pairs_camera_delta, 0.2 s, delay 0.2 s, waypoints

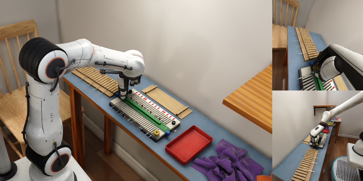R -60 13 1403, -9 78 62, -2 -63 78, 14, tips 22 48 176, 34 86 178, 8 80 177, -15 61 79, -31 60 72. Base. Camera 936, 8 -78 -62

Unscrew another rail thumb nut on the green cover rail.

position x=+0 y=-5 z=-4 rotation rx=-0.1 ry=+0.0 rz=+0.3 grip=+7 thumb thumb_x=+0 thumb_y=-3 thumb_z=+0 index index_x=-1 index_y=+5 index_z=-1 middle middle_x=-1 middle_y=+4 middle_z=-1 ring ring_x=+0 ring_y=-1 ring_z=+0 little little_x=+1 little_y=-1 little_z=+1 | base forward=+0 left=+0 turn_left=+0.0
